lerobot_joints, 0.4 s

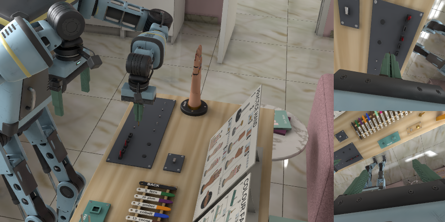R joints 125 59 -78 106 -70 115 -128, 401 -321 429, 0 0 -100, 0 -100 0, 110. L joints 85 29 -86 113 72 -91 4, 385 87 113, 0 0 -100, -98 -19 0, 1. Torso joints 488. Base. Camera 1004 -1190 1100, -31 77 -56, 92 39 3
{"right_j1.pos": 125.0, "right_j2.pos": 58.8, "right_j3.pos": -78.0, "right_j4.pos": 105.6, "right_j5.pos": -70.2, "right_j6.pos": 114.9, "right_j7.pos": -127.6, "right_grip.pos": 100, "left_j1.pos": 85.2, "left_j2.pos": 29.4, "left_j3.pos": -86.4, "left_j4.pos": 112.6, "left_j5.pos": 72.2, "left_j6.pos": -90.7, "left_j7.pos": 3.5, "left_grip.pos": 1, "t1.pos": 488.2, "forward.pos": 0.0, "left.pos": 0.0, "turn_left.pos": 0.0}

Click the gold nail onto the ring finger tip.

{"right_j1.pos": 125.1, "right_j2.pos": 58.8, "right_j3.pos": -77.9, "right_j4.pos": 105.6, "right_j5.pos": -70.1, "right_j6.pos": 115.0, "right_j7.pos": -127.5, "right_grip.pos": 100, "left_j1.pos": 91.0, "left_j2.pos": 41.6, "left_j3.pos": -82.1, "left_j4.pos": 114.8, "left_j5.pos": 80.4, "left_j6.pos": -93.1, "left_j7.pos": -6.9, "left_grip.pos": 0, "t1.pos": 487.9, "forward.pos": -0.2, "left.pos": 0.2, "turn_left.pos": 0.0}
